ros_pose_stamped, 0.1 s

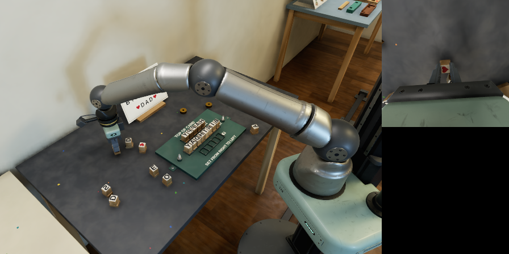R 597 -412 24, 0 0 -100, 7 -100 0, 21. Base. Camera 594 367 786, -26 -69 -68, -93 36 0
pose: {position: {x: 0.5973, y: -0.4120, z: 0.0243}, orientation: {x: -0.999, y: -0.037, z: 0.001, w: 0.002}}
gripper: {position: 0.0209}
base: {forward: 0.0000, left: 0.0000, turn_left: 0.000}

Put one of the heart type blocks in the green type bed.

pose: {position: {x: 0.5801, y: -0.4088, z: 0.0588}, orientation: {x: -1.000, y: 0.022, z: 0.000, w: 0.002}}
gripper: {position: 0.0000}
base: {forward: -0.0001, left: -0.0001, turn_left: 0.000}
